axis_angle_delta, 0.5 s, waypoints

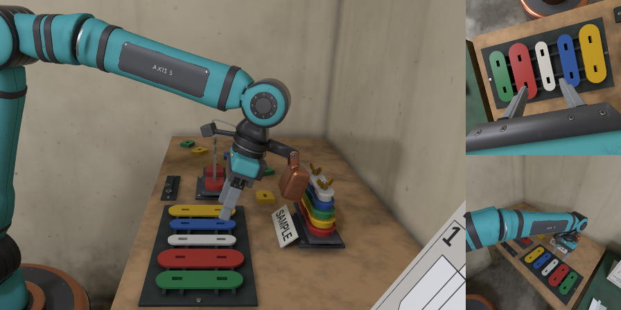R 705 -59 103, -32 -5 -95, -20 98 1, 63. Camera 830 -779 465, -15 93 -33, 99 17 3

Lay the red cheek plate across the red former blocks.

position: 1.3 -5.5 -5.3; rotation: -0.80 -0.60 0.09 0.6
